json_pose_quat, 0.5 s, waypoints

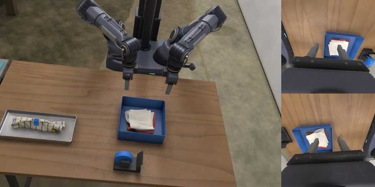R 486 -95 204, 1 3 -100, -100 0 -1, 64. L 485 108 204, 1 -3 -100, 100 0 1, 64. Base. Camera 1533 -121 1248, -68 7 -73, -3 99 12
{"right": {"position": [0.486, -0.095, 0.204], "rotation": [0.013, -0.708, 0.706, 0.007], "gripper": 0.064}, "left": {"position": [0.485, 0.108, 0.204], "rotation": [0.014, 0.707, 0.707, -0.010], "gripper": 0.064}, "base": [0.000, 0.000, 0.000]}

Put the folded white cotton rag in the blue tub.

{"right": {"position": [0.389, -0.143, 0.216], "rotation": [0.004, -0.707, 0.707, 0.004], "gripper": 0.085}, "left": {"position": [0.388, 0.154, 0.216], "rotation": [0.006, 0.707, 0.708, -0.006], "gripper": 0.086}}
